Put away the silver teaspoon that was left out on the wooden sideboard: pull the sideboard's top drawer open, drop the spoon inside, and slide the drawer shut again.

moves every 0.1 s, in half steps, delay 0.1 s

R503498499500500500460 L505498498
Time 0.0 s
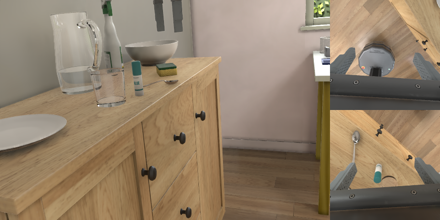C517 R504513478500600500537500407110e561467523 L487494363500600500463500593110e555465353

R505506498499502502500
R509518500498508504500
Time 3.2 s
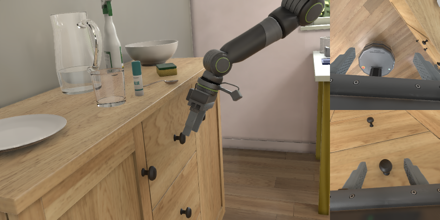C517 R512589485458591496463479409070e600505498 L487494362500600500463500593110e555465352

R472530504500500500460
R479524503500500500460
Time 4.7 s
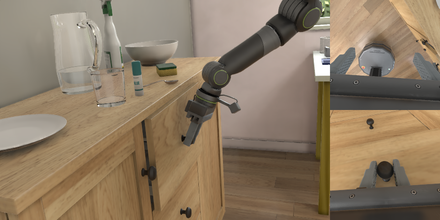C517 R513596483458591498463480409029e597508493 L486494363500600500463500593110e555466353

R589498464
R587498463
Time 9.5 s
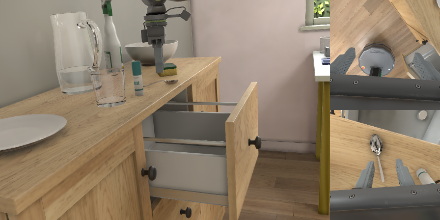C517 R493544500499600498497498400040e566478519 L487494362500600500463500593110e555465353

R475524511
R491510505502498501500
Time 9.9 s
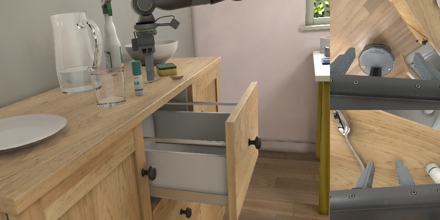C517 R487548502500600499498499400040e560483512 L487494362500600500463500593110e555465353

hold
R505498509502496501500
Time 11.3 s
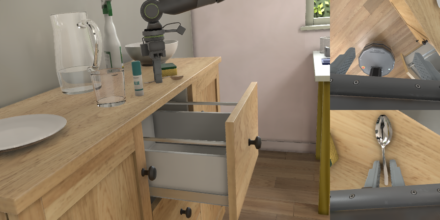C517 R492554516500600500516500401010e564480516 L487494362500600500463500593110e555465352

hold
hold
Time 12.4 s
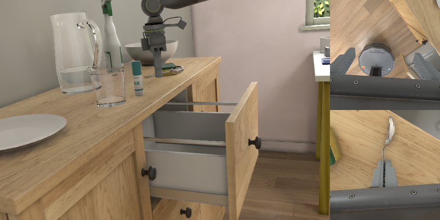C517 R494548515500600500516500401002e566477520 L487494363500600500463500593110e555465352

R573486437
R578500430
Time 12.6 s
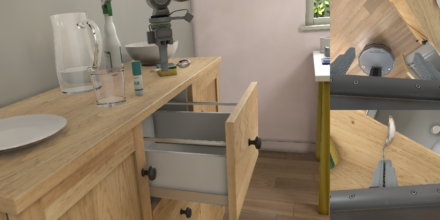C517 R500544510500600500516500401002e571473524 L487494363500600500463500593110e555465352

R577504430
R571504436
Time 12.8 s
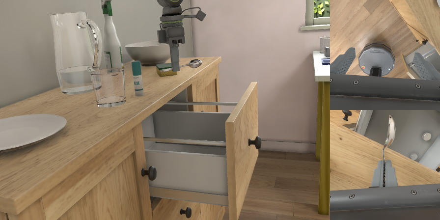C517 R509544502500600500516500401002e576473526 L487494363500600500463500593110e555465352

R564502443
R548502458
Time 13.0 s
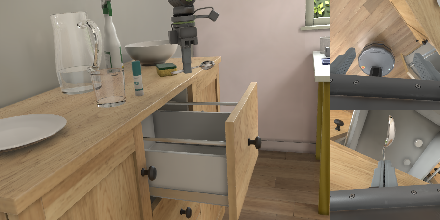C517 R516545495500600500516500401002e581474526 L487494362500600500463500593110e555465352

R530500474
R517500488
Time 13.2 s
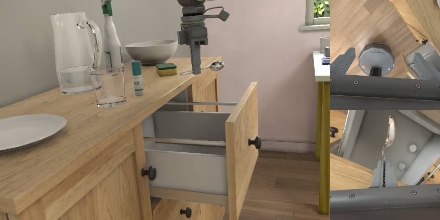C517 R522545490500600500516500401002e585477525 L487494362500600500463500593110e555465352

R506498496
hold
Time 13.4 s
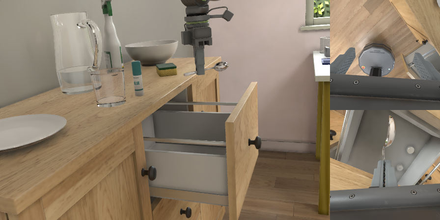C517 R523546489500600500516500401002e586477525 L487494362500600500463500593110e555465352

hold
R503512499
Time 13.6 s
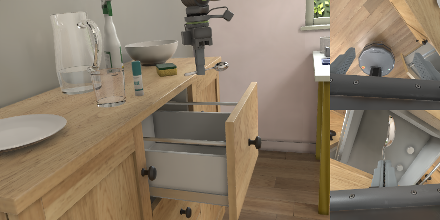C517 R523546489500600500516500401002e586477525 L487494363500600500463500593110e555465352

R503532499
R501558498
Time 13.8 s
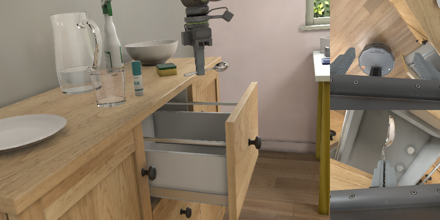C517 R523547489500600500516500401002e586479524 L487494363500600500463500593110e555465352

R500578500
R502594501
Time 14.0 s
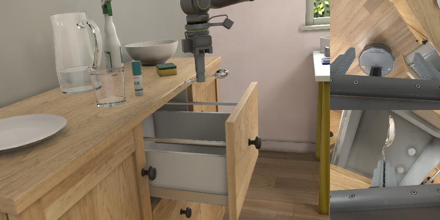C517 R523553489500600500516500401002e588484520 L487494363500600500463500593110e555465352

R503602499
R503604499
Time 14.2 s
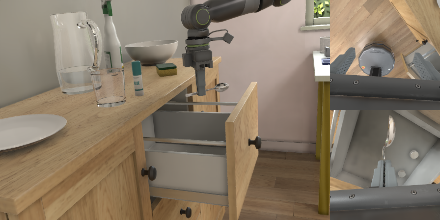C517 R523564489501600500516499401002e590492514 L487494363500600500463500593110e555465353

R501602498
R503602499
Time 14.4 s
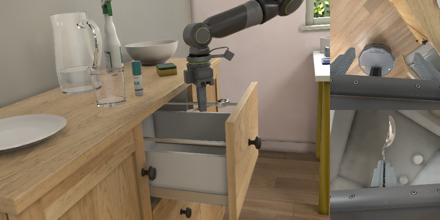C517 R523576489501600500516499401002e591498507 L487494363500600500463500593110e555465353

R503602499
R503600499
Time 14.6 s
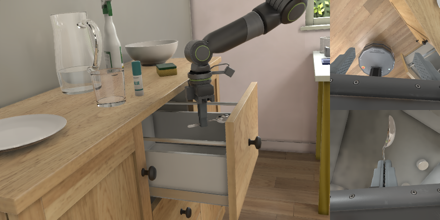C517 R523588489501600500516500401002e590503500 L487494362500600500463500593110e555465353

R503592499
R503570499
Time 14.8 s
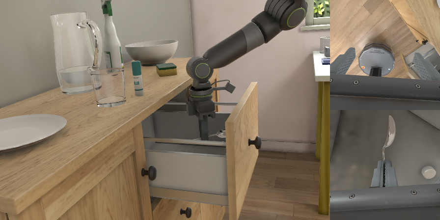C517 R523599489501600500516499401002e586507494 L487494363500600500463500593110e555465353

R503550499
R502534501
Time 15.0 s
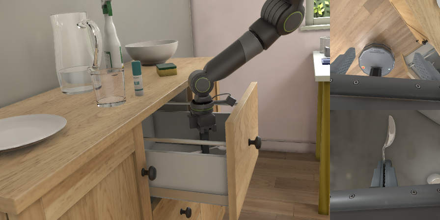C517 R523608489500600500516499401002e582509489 L487494363500600500463500593110e555465353

R502522501502500501524
R502512501
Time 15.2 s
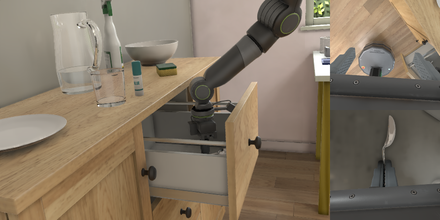C517 R523612489500600500516500401002e579510486 L487494363500600500463500593110e555465353

hold
R503498499
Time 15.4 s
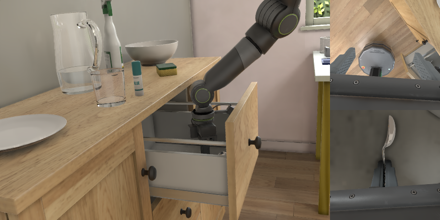C517 R523614489500600500516500401002e578510485 L487494363500600500463500593110e555465353

R503498499
hold
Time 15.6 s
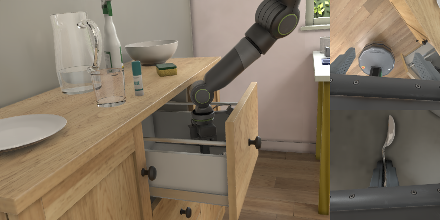C517 R523614489500600500516500401012e578510485 L487494363500600500463500593110e555465353

hold
hold
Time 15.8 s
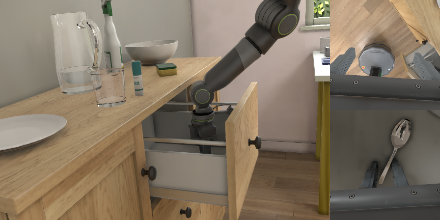C517 R523614489500600500516500401026e578510485 L487494363500600500463500593110e555465353

hold
R503486499500496500500
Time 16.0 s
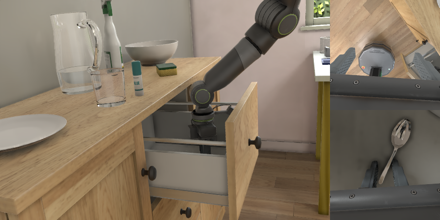C517 R523614489500600500516500401026e578510485 L487494363500600500463500593110e555465353

R503472499500490500500
R506448501501486498500
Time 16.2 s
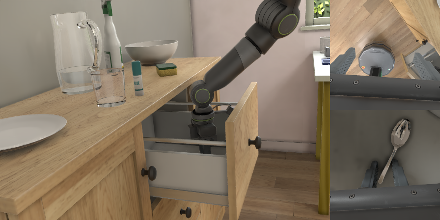C517 R523613489500600500517500402026e579510485 L487494363500600500463500593110e555465353

R509422500500484496500
R519406498500492491500
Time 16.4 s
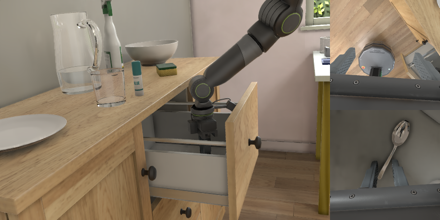C517 R523608489501600501523501403026e582509488 L487494363500600500463500593110e555465353

R524398496499502488500
R520396500497510492500
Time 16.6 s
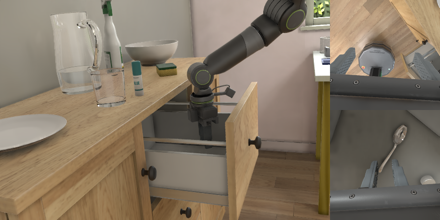C517 R525598489504600501526500404026e587507494 L487494363500600500463500593110e555465353

R512396503495516496500
R516396503498522499500
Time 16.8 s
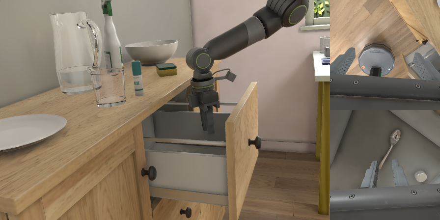C517 R527587489507600500523498403026e590503501 L487494363500600500463500593110e555465353

R527400499498526504500
R546408491499526506500
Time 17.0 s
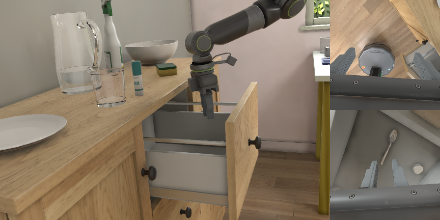C517 R528575489507600499515498401026e592498508 L487494363500600500463500593110e555465353

R563418483500524509500
R575430475500524509500
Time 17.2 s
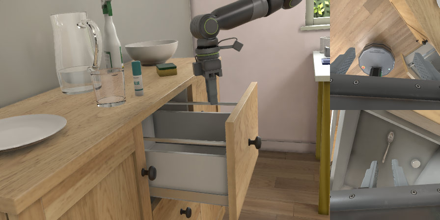C517 R533565488504600498506498400026e597491515 L487494363500600500463500593110e555465353

R583440472500526509500
R591460469502526510500
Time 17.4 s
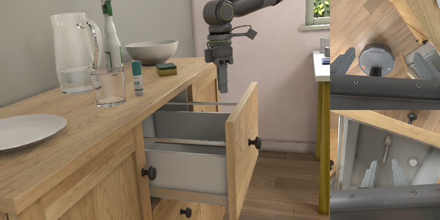C517 R541557486500600499497499400026e603484520 L487494363500600500463500593110e555465352

R596484469502526510500
R589516470502526510500
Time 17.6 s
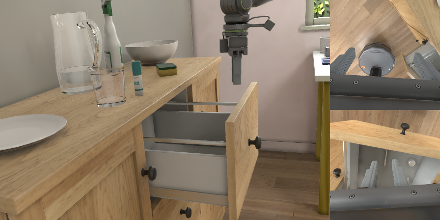C517 R550553483496600500487499401026e612480522 L487494363500600500463500593110e555465352

R573544476503526512500
R538568489505524513500
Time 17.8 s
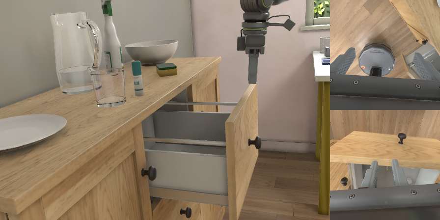C517 R560554480492600501477499403026e626482516 L487494363500600500463500593110e555465352

R507578499506518511500
R495564502504512506500
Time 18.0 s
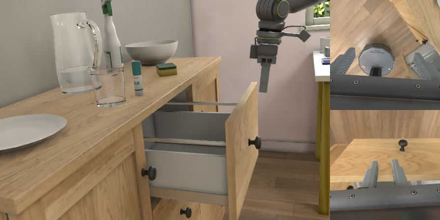C517 R565561478487599504468499405026e636487505 L487493362500600500463500593110e555465352

R495540502503506503500
R499518502501502503500
